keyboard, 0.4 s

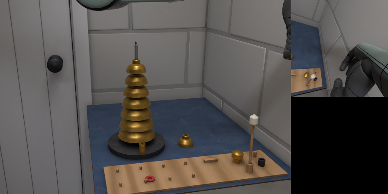R 277 120 587, -2 100 1, 43 0 90, 13, tips 23 34 128, 23 79 130, 8 52 89, -13 49 80. Base. Camera 400, 0 32 95, 100 0 0

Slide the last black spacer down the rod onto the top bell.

> f33
